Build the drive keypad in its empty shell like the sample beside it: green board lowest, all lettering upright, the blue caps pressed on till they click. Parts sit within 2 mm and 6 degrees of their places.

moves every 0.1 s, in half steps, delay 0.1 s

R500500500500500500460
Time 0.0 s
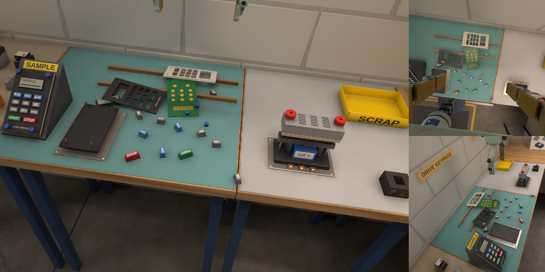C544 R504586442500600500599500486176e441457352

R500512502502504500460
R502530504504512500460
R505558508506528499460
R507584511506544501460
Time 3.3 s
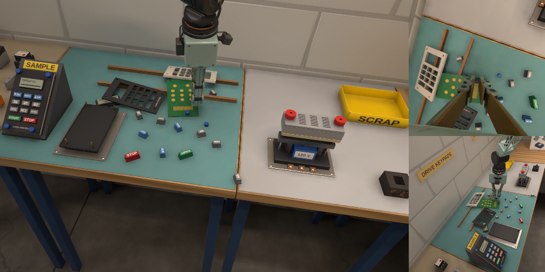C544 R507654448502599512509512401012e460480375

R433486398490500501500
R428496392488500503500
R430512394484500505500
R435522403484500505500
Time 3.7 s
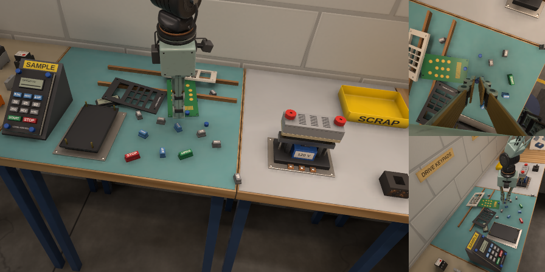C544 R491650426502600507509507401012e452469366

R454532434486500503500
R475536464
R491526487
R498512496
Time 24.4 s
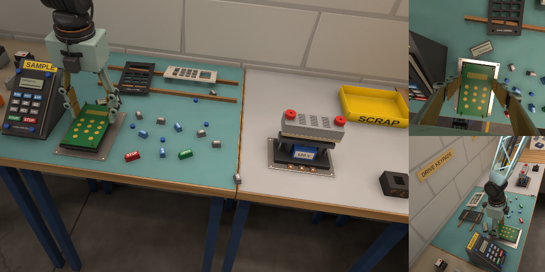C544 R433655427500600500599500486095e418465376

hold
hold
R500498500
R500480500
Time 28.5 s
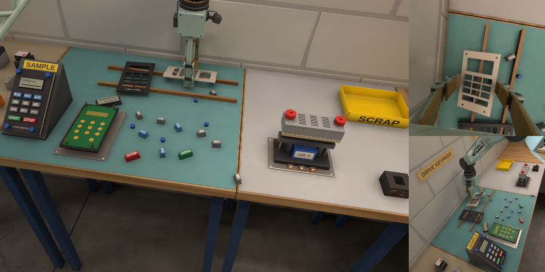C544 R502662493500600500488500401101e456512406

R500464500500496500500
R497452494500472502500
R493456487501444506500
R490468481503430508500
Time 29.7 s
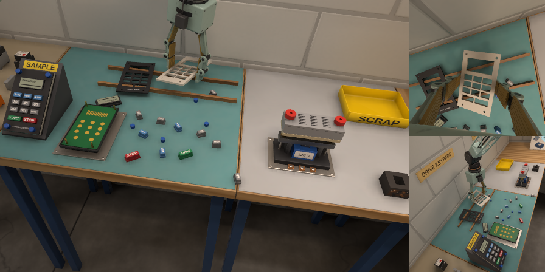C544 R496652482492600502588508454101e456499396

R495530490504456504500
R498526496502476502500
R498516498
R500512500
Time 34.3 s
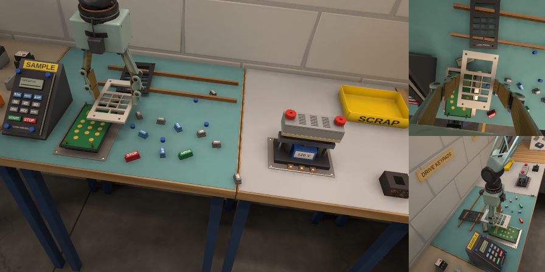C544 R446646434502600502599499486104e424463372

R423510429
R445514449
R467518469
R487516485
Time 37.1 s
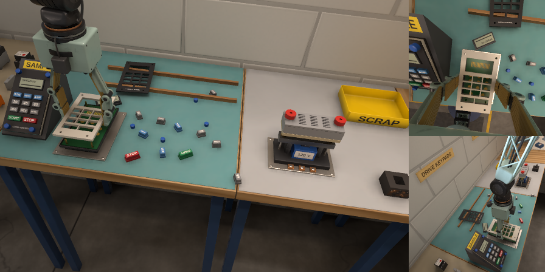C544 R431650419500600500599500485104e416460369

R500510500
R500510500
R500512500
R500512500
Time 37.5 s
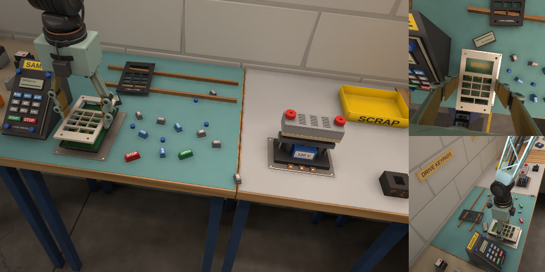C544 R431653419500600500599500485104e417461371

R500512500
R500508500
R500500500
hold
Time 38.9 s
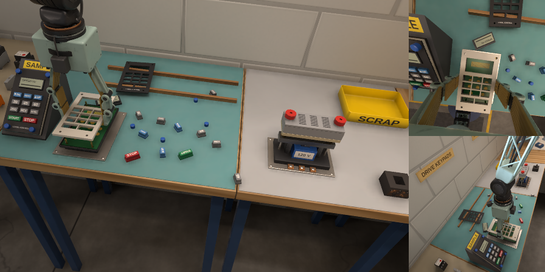C544 R431649419500600500599500485104e416459369

hold
hold
hold
R500504502
R500508502
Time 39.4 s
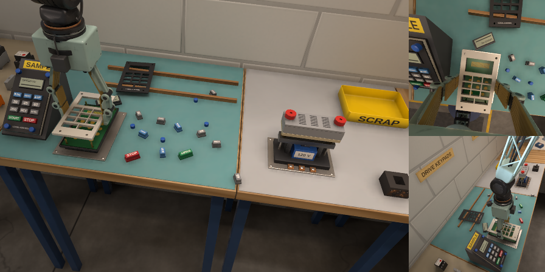C544 R431649419500600500599500485104e416459368

R500512502
R500510502
R500510502
R498512500
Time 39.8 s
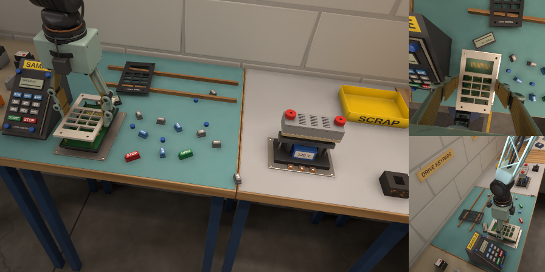C544 R431651420500600500599500485104e417460370

R500512500
R500512500
R500510500
R500510500
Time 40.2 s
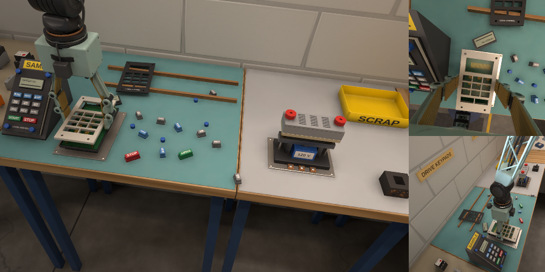C544 R431654420500600500599500485104e417462373

R500500500
hold
hold
hold
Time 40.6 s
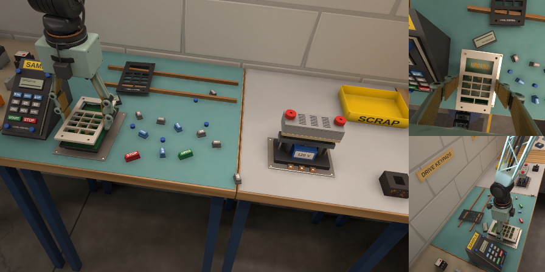C544 R431654420500600500599500485104e417462373

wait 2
R500488500
R500478500
R500474498
R500480500
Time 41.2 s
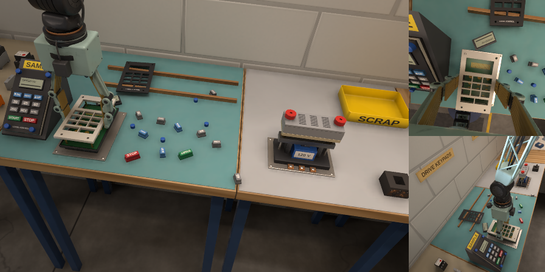C544 R431653420500600500599500485104e417461371

R500488500
hold
R500500500
hold
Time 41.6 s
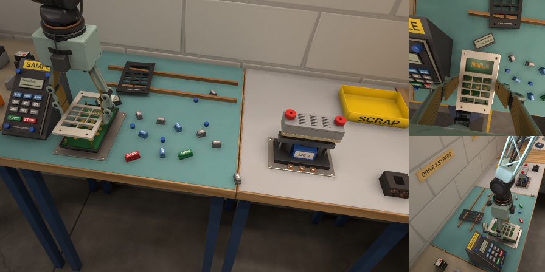C544 R431649420500600500599500485104e416459368

R500500500
R500504498
R500508498
R500510496
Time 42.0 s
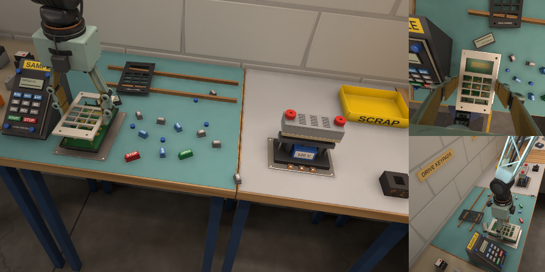C544 R431649420500600500599500485104e416459369

R500510498
R500510500
R500512500
R500512500
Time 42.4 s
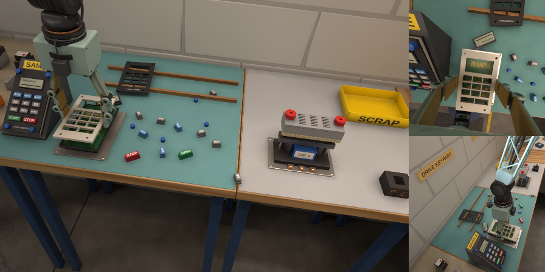C544 R431652419500600500599500485104e417461370

R500510500
R500510500
R500512500
hold
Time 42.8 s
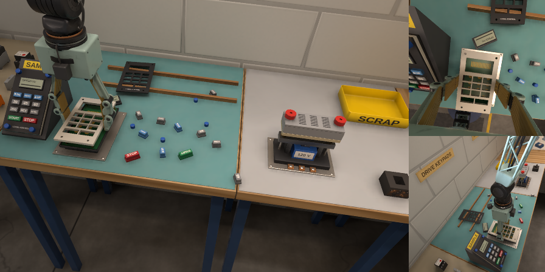C544 R431654419500600500599500485104e417462373

R500500500
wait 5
R500500500500500500510
hold
hold
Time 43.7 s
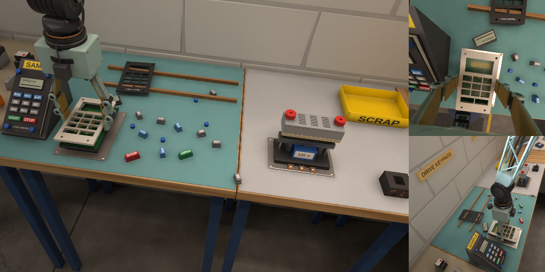C544 R431654419500600500599500485104e417462373

hold
hold
hold
R500492500
R500478500
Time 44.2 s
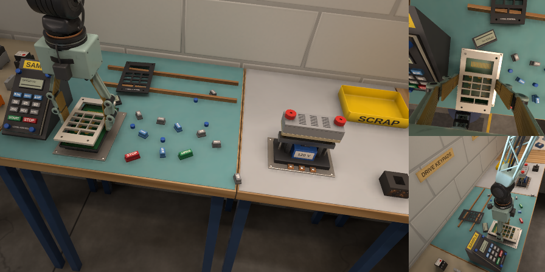C544 R431654419500600500599500485114e417462373

R500476498500500500485
R500488500
R500498502
hold
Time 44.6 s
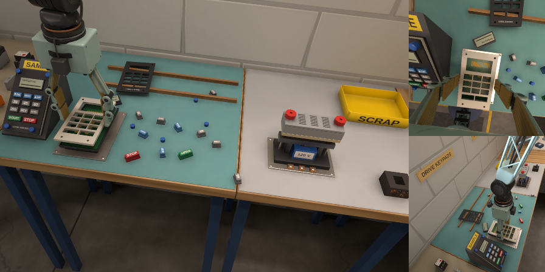C544 R431651419500600500599500485105e416460369

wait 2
R500498500
R502494500
R504492500
R508494501
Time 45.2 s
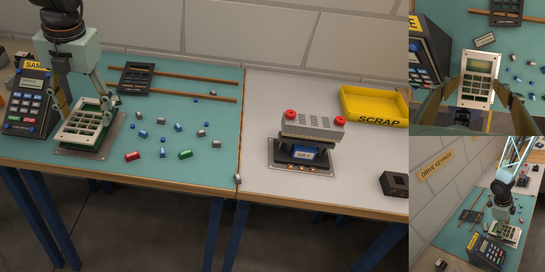C544 R431650419500600500599500485104e416460369

R508498501500498500500
R506498499
R504498500
hold
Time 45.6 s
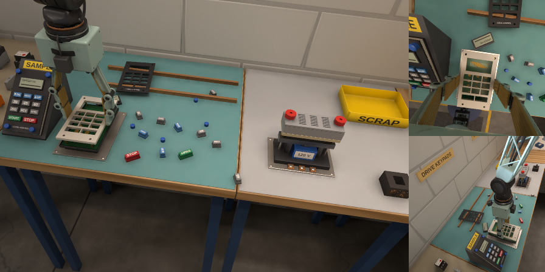C544 R432649419500600500599500486104e417459368

hold
hold
R500508500
R498516500
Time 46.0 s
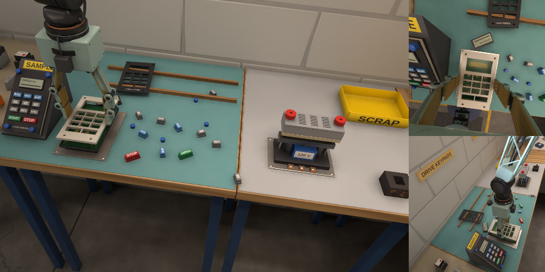C544 R432649419500600500599500486104e417459368

R500518500
R500516500
R500516500
R500518500
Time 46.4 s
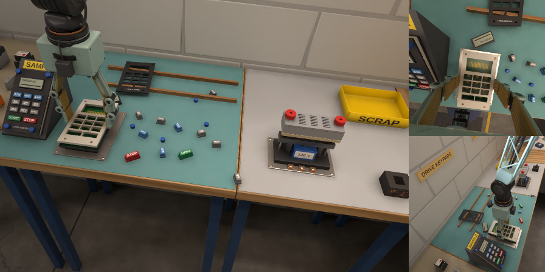C544 R432653419500600500599500486104e418461371

hold
R500502500
hold
hold
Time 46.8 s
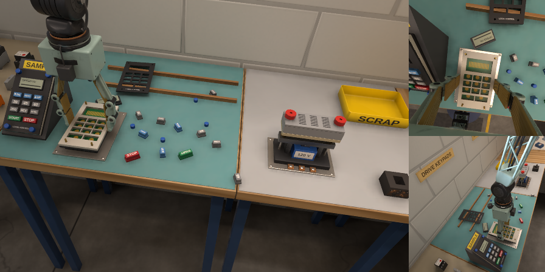C544 R432655419500600500599500486104e418463373

R500500500500500500511
hold
hold
hold
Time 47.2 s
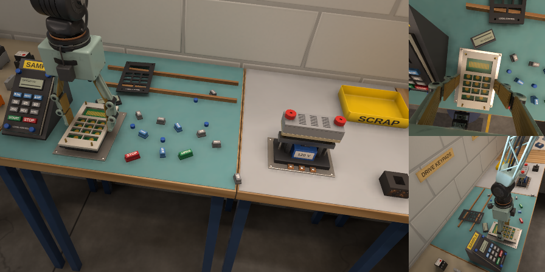C544 R432655419500600500599500486114e418463373

R500488500
R502466500
R521450506500500500460
R556448515500500500460
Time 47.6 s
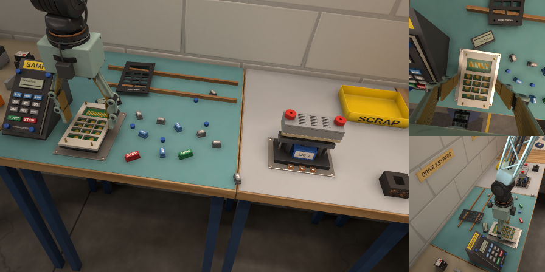C544 R432652419500600500599500486116e418461370

R591462526500502500460
R613480530500504500460
R621498533498504500460
R626504535498504498460
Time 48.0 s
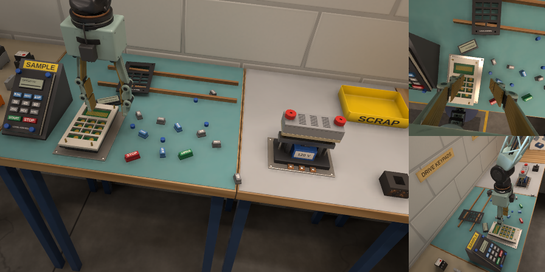C544 R449643424500600501599501485076e426459365

R619514533500504496468
R609532528
R582546523502502496500
R545550512
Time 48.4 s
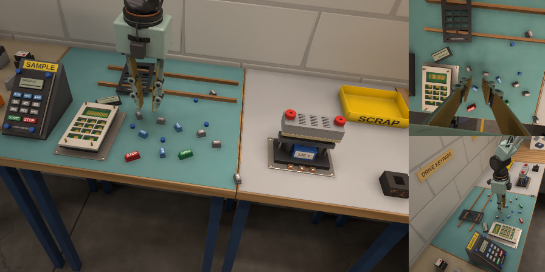C544 R474646431498600499599502483033e441467370

R516538505
R504520500
hold
hold
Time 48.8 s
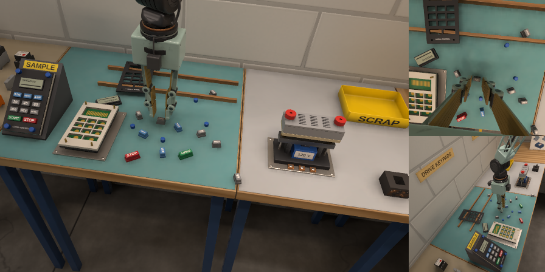C544 R480654432499600499598501482033e446473374

hold
R500510500
R500520500
R500524500
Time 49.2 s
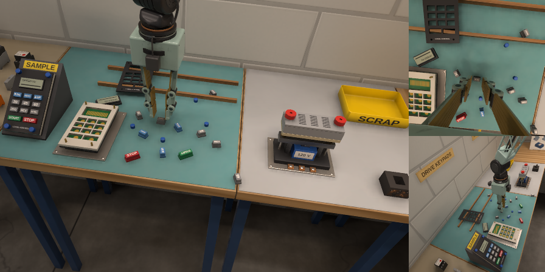C544 R480654432500600500598500482033e446473374

R500520500500500500483
hold
R500504500
hold
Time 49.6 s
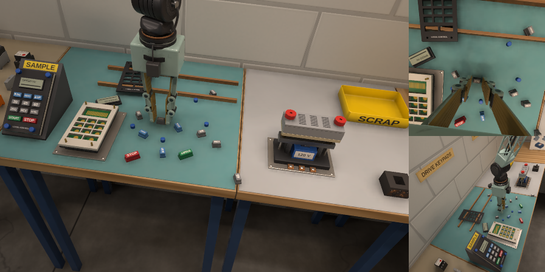C544 R480659432500600500598500482033e448475377

hold
hold
R500496500
R500480500500500500494
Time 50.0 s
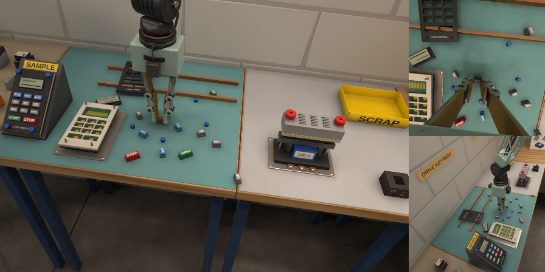C544 R480658432500600500598500482021e447475377

R496456498
R477436492
R452428484
R423446473500498500500
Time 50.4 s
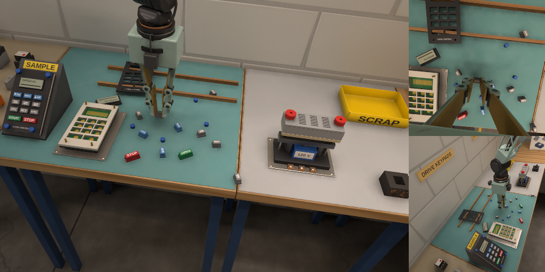C544 R479652432500600500598500482021e444470372

R400470465498496500500
R390490460
R386496458496498504500
R386500460498496504500
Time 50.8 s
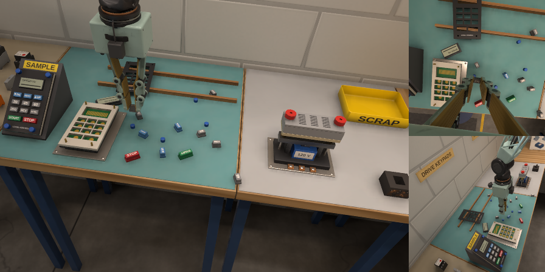C544 R459642425502600501599498484021e430460364

R388502460
R392506461
R402510465499498506500
R427516474
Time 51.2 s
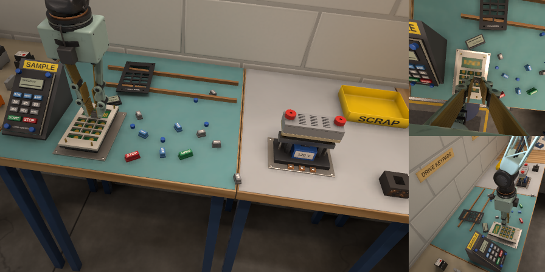C544 R435642416503600501599498485021e416454361

R456520484
R481516494
hold
hold
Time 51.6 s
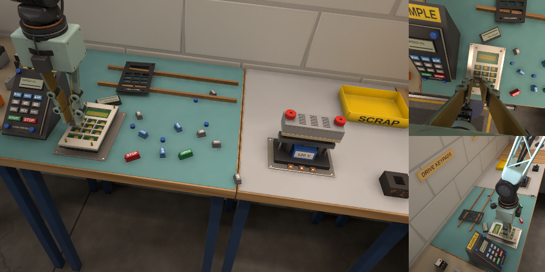C544 R424646413501600501599499486021e411455362

R500502500500500500500
hold
R500500500
R500502500
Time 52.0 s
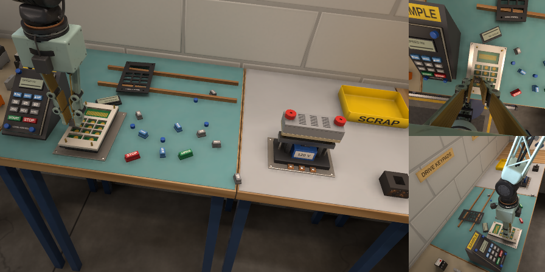C544 R424646412500600500599500486021e412455362

R500514500
R500526500
R500530500
R498524500
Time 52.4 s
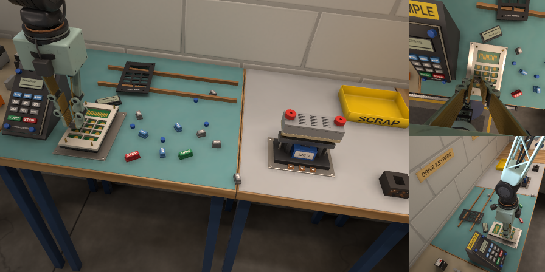C544 R424648412500600500599500486021e412456365

R498512500
hold
hold
hold
